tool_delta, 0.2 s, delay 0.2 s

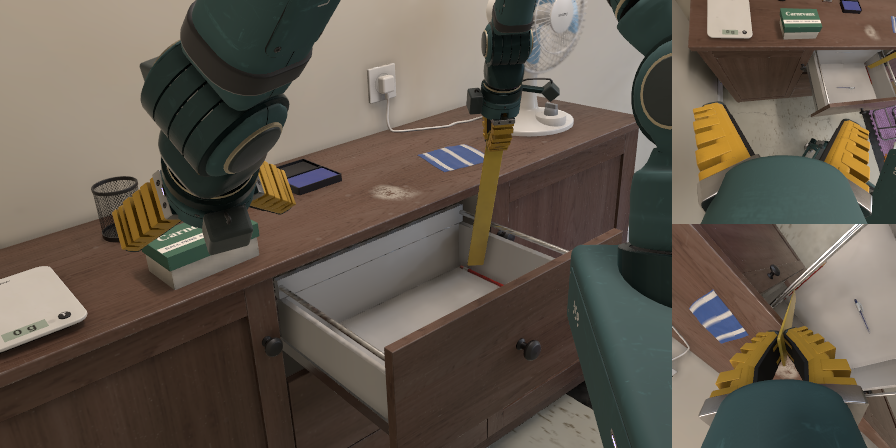R 260 411 1216, -2 95 31, 4 31 -95, 1. L -131 235 548, -26 67 70, 93 -3 37, 87. Camera 734, -3 42 91, 100 8 0

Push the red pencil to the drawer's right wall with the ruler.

R504510506511493467499 L500500500500500500501
